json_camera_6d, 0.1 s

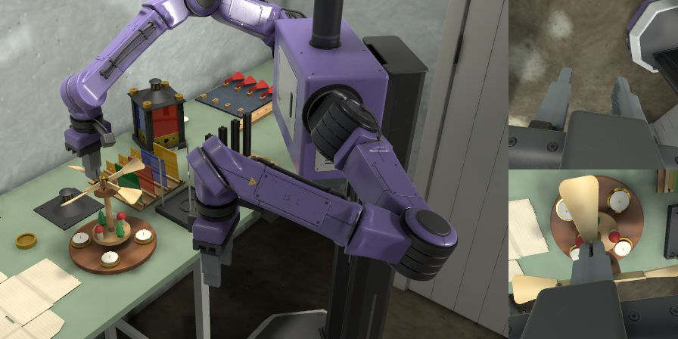R -371 6 1402, -6 82 57, 61 -42 67, 2. L -62 168 1041, -2 83 55, 29 -52 80, 46. Base. Camera 986, 2 -83 -55
{"right": {"position": [-0.371, 0.006, 1.402], "rotation": [-0.790, -0.388, 0.475, 0.611, -0.422, 0.670], "gripper": 0.002}, "left": {"position": [-0.062, 0.168, 1.041], "rotation": [-0.957, -0.174, 0.234, 0.291, -0.523, 0.801], "gripper": 0.046}, "base": [0.000, 0.000, 0.000]}

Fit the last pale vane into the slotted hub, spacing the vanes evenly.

{"right": {"position": [-0.372, 0.015, 1.407], "rotation": [-0.791, -0.390, 0.471, 0.609, -0.425, 0.670], "gripper": 0.000}, "left": {"position": [-0.063, 0.168, 1.041], "rotation": [-0.957, -0.173, 0.234, 0.291, -0.524, 0.800], "gripper": 0.046}, "base": [0.000, 0.000, 0.000]}
